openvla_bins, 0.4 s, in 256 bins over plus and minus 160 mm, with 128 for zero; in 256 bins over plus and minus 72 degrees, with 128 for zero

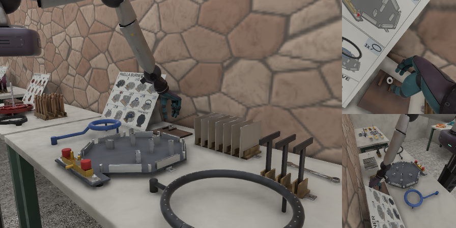R -4 6 1309, 2 98 22, 72 -16 67, 36, tips 15 21 124, 24 73 125, 6 72 125, -10 40 66, -21 39 59. Base. Camera 1189, -2 -98 -22

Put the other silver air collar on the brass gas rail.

128 132 129 128 128 128 96 128 128 128 128 128 128 128 128 128 128 128 128 128 128 128 128 128 128
